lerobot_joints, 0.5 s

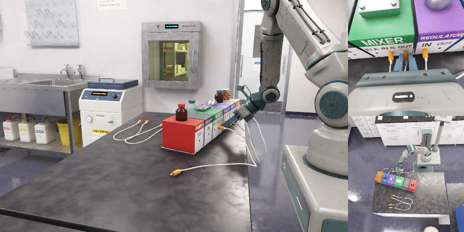R joints 51 37 -21 126 -72 -50 29, 354 -412 909, 71 -18 -68, -25 -97 0, 12. Torso joints 544. Base. Camera 318 667 1203, 24 -94 -24, -97 -25 1
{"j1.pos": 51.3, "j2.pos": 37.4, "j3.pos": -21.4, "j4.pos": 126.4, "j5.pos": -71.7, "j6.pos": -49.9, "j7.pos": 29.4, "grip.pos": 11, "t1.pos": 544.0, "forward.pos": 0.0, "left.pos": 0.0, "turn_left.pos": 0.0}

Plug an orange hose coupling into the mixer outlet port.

{"j1.pos": 50.7, "j2.pos": 38.6, "j3.pos": -20.0, "j4.pos": 124.3, "j5.pos": -69.9, "j6.pos": -50.3, "j7.pos": 29.6, "grip.pos": 0, "t1.pos": 544.1, "forward.pos": -0.3, "left.pos": 0.0, "turn_left.pos": -0.1}
